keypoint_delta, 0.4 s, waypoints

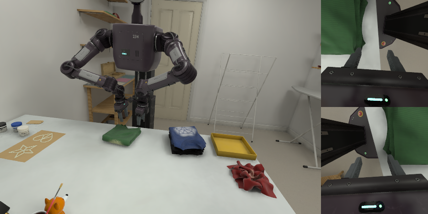R -223 481 1063, 16 98 13, -28 17 -94, 62. L -101 480 1026, -7 98 20, 28 -17 94, 62. Base. Camera 548, 2 34 94, 100 -7 0

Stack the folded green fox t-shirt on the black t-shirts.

R493470484502499503502501504 L493471484501498505502501505 B500500500
